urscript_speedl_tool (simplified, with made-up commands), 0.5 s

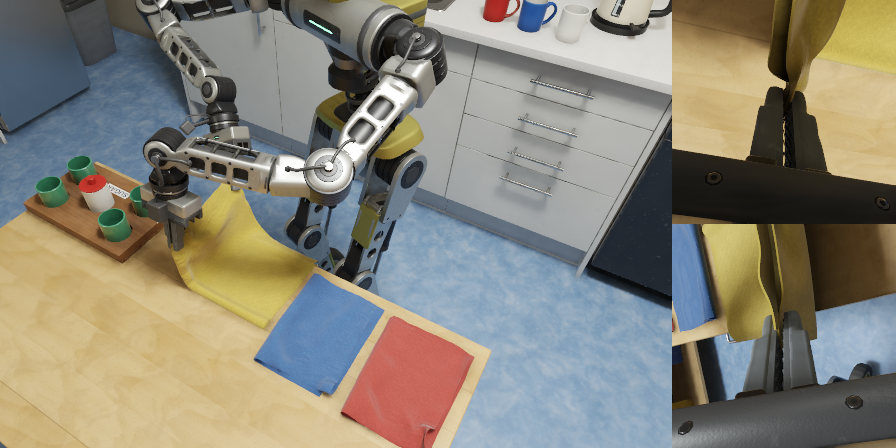R -220 770 851, 15 73 -67, -72 54 43, 3. L -312 771 681, -9 98 -19, 86 -2 -51, 4. Base. Camera 1691, 1 72 69, 100 -1 0

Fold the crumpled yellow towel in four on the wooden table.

right: speedl(in_tool([-0.013, -0.105, 0.021, -0.48, 0.01, -0.27]), a=5)
right: rq_move(255)
left: speedl(in_tool([-0.005, 0.100, -0.029, 0.06, -0.01, -0.01]), a=5)
left: rq_move(255)
set_base([0.000, 0.000, 0.000])
